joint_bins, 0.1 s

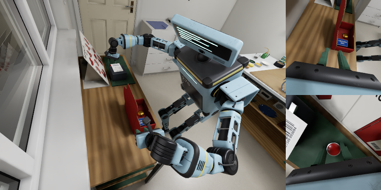R joints 104 68 -75 70 94 -79 -53, 554 -541 23, 11 16 -98, 80 -60 -1, 43. L joints 99 44 -42 80 108 -94 -58, 583 234 182, -3 -71 -70, -100 4 0, 30. Torso joints 320. Base. Camera 775 488 734, -37 -61 -71, -92 37 16

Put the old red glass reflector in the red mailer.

136 129 124 130 129 124 130 81 128 128 128 128 128 128 128 68 127 128 128 128
